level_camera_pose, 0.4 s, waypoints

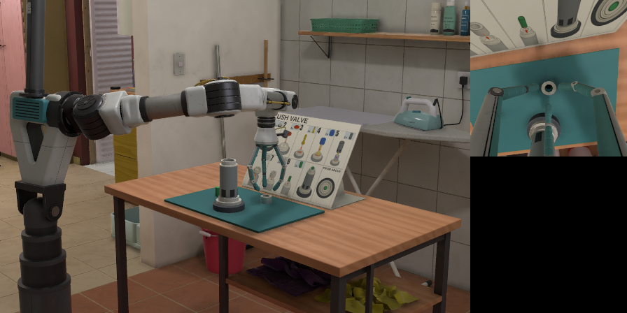R 100 605 2238, 0 100 -1, 7 -1 -100, 49, tips 0 -31 199, 27 15 199, -27 15 199. Base. Camera 671, 0 22 98, 100 0 0
R525651809500600499507499400049t500500500i500500500m500500500 B500500500

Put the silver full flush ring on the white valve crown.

R525657810500600500507500400049t500501500i499500500m501500500
